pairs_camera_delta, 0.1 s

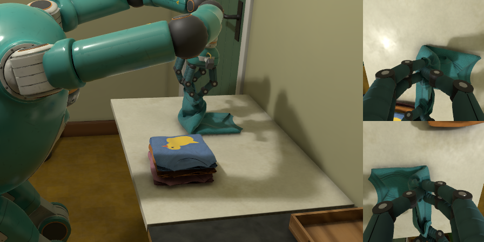R 47 -76 1417, -13 91 40, -96 -2 -27, 0, tips 0 -7 143, 12 6 144, -12 6 144. L 19 -118 1509, -14 91 40, 96 2 28, 0, tips 0 5 142, 12 -5 145, -12 -7 144. Base. Camera 1418, 6 -91 -41

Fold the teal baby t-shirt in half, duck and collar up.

R: position x=+14 y=+3 z=+4 rotation rx=-0.3 ry=-0.1 rz=+0.2 thumb thumb_x=+0 thumb_y=+20 thumb_z=-12 index index_x=+0 index_y=-15 index_z=-8 middle middle_x=+0 middle_y=-16 middle_z=-8 | L: position x=+13 y=+4 z=+5 rotation rx=+0.0 ry=-0.2 rz=+0.5 thumb thumb_x=+0 thumb_y=-19 thumb_z=-12 index index_x=+0 index_y=+16 index_z=-8 middle middle_x=+0 middle_y=+17 middle_z=-8 | base forward=+0 left=+0 turn_left=+0.0
